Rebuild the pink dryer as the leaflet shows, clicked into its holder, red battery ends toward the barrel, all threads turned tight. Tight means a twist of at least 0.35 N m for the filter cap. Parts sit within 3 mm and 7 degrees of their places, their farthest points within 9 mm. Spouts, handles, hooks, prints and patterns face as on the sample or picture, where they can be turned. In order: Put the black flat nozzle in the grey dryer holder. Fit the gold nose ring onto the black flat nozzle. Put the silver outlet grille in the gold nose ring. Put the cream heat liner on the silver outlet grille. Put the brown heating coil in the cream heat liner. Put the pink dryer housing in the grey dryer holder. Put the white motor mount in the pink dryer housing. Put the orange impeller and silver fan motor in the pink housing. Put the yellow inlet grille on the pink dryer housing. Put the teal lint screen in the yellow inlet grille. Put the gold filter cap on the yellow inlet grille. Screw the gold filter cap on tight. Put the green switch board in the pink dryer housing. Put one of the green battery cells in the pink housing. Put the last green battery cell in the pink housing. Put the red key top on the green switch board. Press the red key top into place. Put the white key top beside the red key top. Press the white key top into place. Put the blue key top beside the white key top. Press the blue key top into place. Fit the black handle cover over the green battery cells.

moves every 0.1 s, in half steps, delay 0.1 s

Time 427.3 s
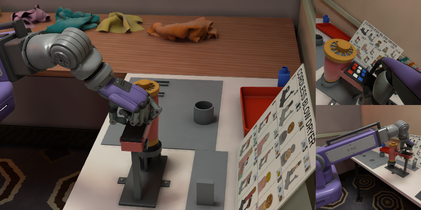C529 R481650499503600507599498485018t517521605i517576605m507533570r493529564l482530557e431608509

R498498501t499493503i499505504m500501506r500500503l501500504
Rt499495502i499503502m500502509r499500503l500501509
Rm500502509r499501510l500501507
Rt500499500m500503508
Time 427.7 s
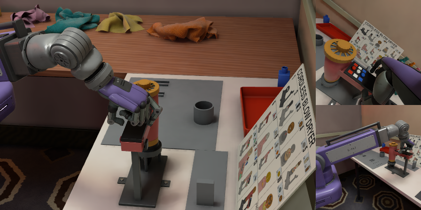C529 R481650500503600507599498485027t516516607i516581608m507534577r492530568l482530562e431608509

Rm500502507r499502505l500501507
R499494498m499501506r499501505l500501506
R497490499r500501503l500501505
R496488501r500500502
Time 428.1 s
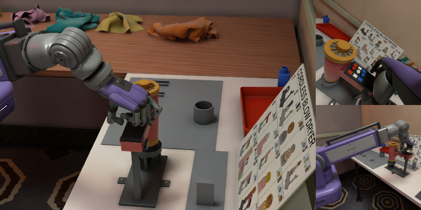C529 R481649499503600507599498485028t516515607i516580607m506536586r491531577l482532569e431607509

R491488501m500501501l500501502
R479492502
R469496501
R467498500
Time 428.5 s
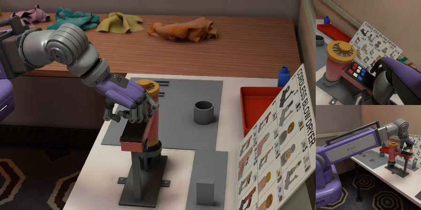C529 R479648500503600507599498485028t516515607i516580607m506536586r491531578l482532570e430606510

R474500500
R484506501
R491512501
R496516501
